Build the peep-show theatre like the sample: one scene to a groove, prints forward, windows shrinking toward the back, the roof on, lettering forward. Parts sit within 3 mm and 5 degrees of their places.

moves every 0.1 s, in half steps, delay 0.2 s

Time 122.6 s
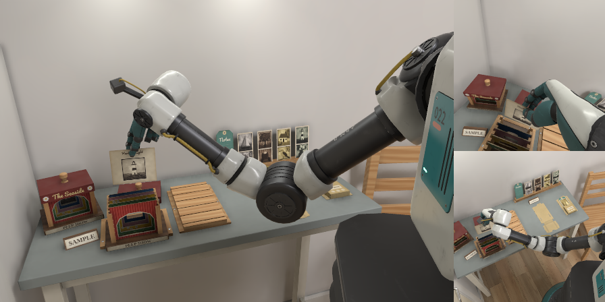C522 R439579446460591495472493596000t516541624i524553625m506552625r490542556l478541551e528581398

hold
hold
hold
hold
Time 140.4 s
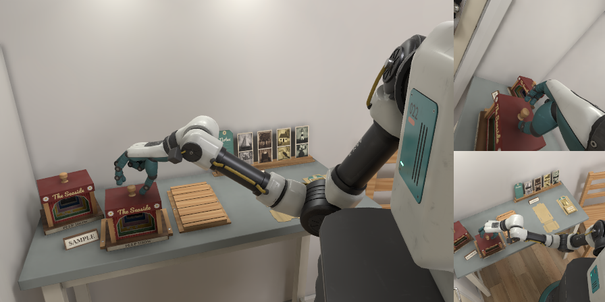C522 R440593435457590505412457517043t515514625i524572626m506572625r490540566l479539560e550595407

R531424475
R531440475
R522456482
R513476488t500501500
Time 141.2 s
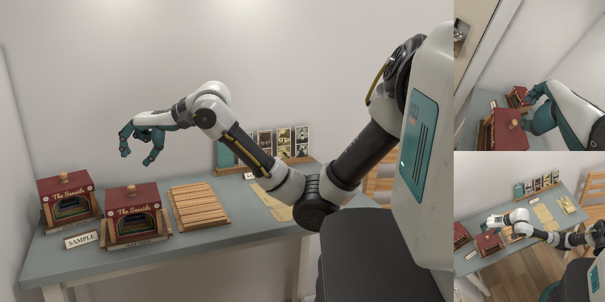C522 R447574430457590505412456517036t515521624i524572626m506572625r490540566l479539560e548594409

hold
hold
hold
hold
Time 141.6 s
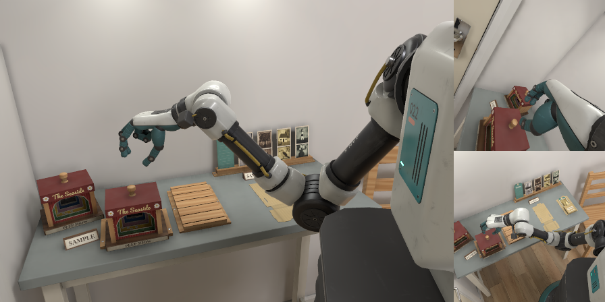C522 R447574430457590505412457517036t515521624i524572626m506572625r490540566l479539560e548594409

hold
hold
hold
hold
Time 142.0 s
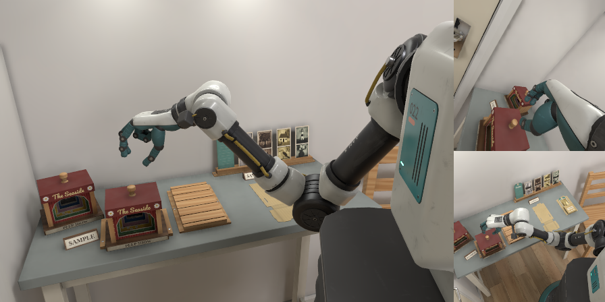C522 R447574430457590505412457517036t515521624i524572626m506572625r490540566l479539560e548594409

done
